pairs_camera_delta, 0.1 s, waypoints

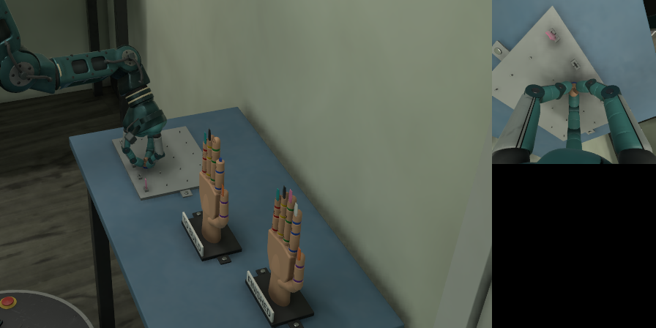R -235 -8 1807, -5 81 58, -72 -43 54, 8, tips 0 -12 151, 11 6 151, -10 6 151. Base. Camera 1088, 5 -81 -58

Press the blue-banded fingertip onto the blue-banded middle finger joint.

position x=+2 y=-22 z=-17 rotation rx=+0.3 ry=+0.4 rz=+0.2 grip=+42 thumb thumb_x=+0 thumb_y=+38 thumb_z=-32 index index_x=-44 index_y=-25 index_z=-51 middle middle_x=+43 middle_y=-25 middle_z=-51 | base forward=+0 left=+0 turn_left=+0.0
